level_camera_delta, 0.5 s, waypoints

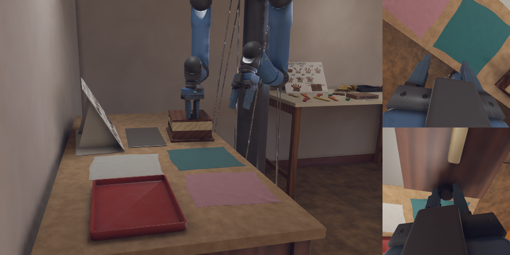R 7 340 1608, 0 100 -1, 88 1 48, 28. L 186 251 1371, -24 90 -37, -61 15 77, 64. Base. Camera 460, 0 24 97, 100 -1 0

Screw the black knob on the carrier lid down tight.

R500500500500512500516 L500500500 B500500500
